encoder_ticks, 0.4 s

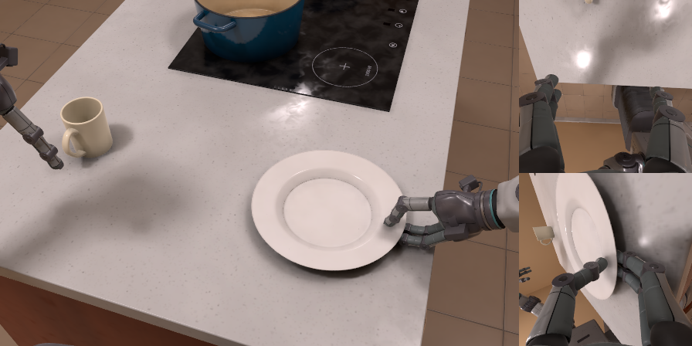R joints 109 49 -90 65 -41 73 -77, 746 -195 30, 7 78 -62, -5 -62 -78, 2, tips 0 -6 144, 12 14 146, -12 14 146. L joints 165 56 -122 81 -64 110 -69, 570 368 208, 0 0 -100, 0 -100 0, 126, tips 0 75 145, 12 -74 147, -12 -74 147. Torso joints 99. Camera 173 -167 753, 63 23 -74, 32 -95 -2
3288,2604,1027,2790,1586,2874,1171,2,0,-6,144,12,14,146,-12,14,146,3928,2685,661,2965,1319,3304,1261,126,0,75,145,12,-74,147,-12,-74,147,99

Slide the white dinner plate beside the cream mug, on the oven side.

3288,2598,1027,2794,1584,2867,1177,0,0,3,139,12,3,143,-12,4,143,3928,2685,661,2966,1318,3304,1261,126,0,75,145,12,-74,147,-12,-74,147,99
